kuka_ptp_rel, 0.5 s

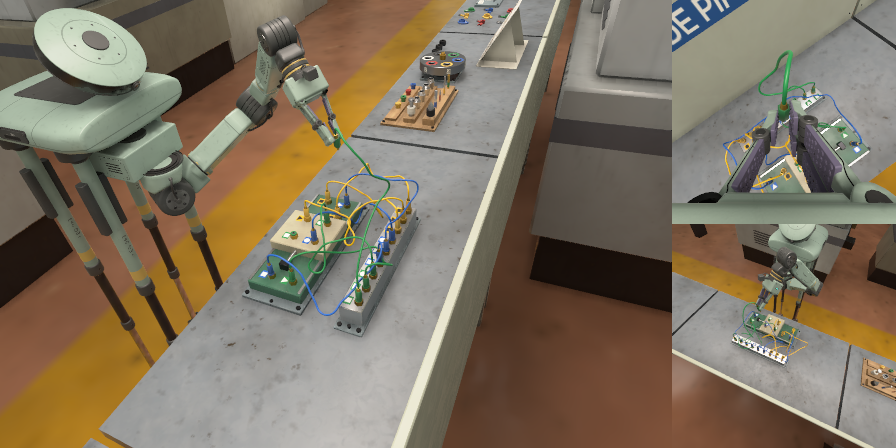R joints -61 115 47 82 74 94 1, 755 53 401, 58 -25 -77, -56 -81 -16, 13. Torso joints 594. Base. Camera 1200 -757 893, -39 67 -63, 90 43 -9

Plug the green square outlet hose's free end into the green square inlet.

GRIP(0.0)
SET_base({forward -51.9, left -0.3, turn_left -0.05})
